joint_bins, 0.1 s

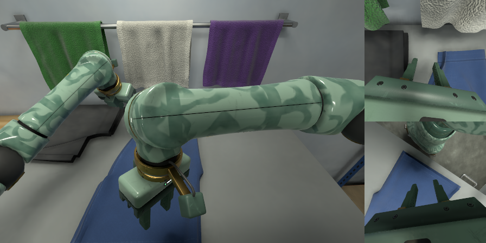R joints 111 4 -89 107 133 -99 80, 356 71 921, -13 10 -99, -79 59 17, 40. L joints 80 29 -44 75 79 -104 53, 722 255 914, 50 -5 -87, -12 -99 -1, 40. Torso joints 212. Base. Head 5 38. Camera 210 8 1257, 79 7 -62, 9 -100 0

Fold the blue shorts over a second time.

129 127 128 128 128 128 129 93 127 129 128 129 129 128 128 93 128 127 130 129 128 128
